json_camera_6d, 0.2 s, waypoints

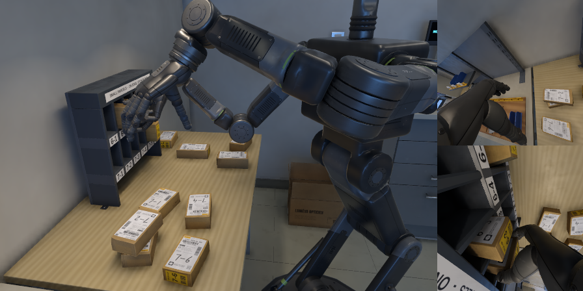R -311 -106 1051, -84 27 -47, 7 91 40, 75, tips 14 2 125, 23 92 126, 6 92 125, -10 43 56, -22 42 51. L -121 -36 620, 3 92 40, 94 -16 30, 96, tips 15 12 123, 21 -106 124, 4 -106 125, -13 -107 122, -28 -104 102. Base. Camera 1412, -3 -92 -40
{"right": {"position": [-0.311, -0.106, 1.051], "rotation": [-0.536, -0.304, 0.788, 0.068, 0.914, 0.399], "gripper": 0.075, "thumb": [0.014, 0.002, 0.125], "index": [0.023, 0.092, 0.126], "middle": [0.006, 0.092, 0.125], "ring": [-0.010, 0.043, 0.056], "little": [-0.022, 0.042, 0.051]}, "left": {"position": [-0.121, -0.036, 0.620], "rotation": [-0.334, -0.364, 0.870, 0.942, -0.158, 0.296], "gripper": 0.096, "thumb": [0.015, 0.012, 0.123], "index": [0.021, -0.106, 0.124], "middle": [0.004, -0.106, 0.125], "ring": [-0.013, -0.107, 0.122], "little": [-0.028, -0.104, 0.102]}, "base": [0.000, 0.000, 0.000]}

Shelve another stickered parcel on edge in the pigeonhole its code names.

{"right": {"position": [-0.311, -0.104, 1.051], "rotation": [-0.536, -0.306, 0.787, 0.064, 0.915, 0.399], "gripper": 0.074, "thumb": [0.014, 0.001, 0.125], "index": [0.023, 0.093, 0.126], "middle": [0.006, 0.093, 0.125], "ring": [-0.010, 0.043, 0.056], "little": [-0.022, 0.042, 0.050]}, "left": {"position": [-0.122, -0.036, 0.620], "rotation": [-0.334, -0.364, 0.870, 0.942, -0.158, 0.296], "gripper": 0.096, "thumb": [0.015, 0.012, 0.123], "index": [0.021, -0.106, 0.124], "middle": [0.004, -0.106, 0.125], "ring": [-0.013, -0.107, 0.122], "little": [-0.028, -0.104, 0.102]}, "base": [0.000, 0.000, 0.000]}
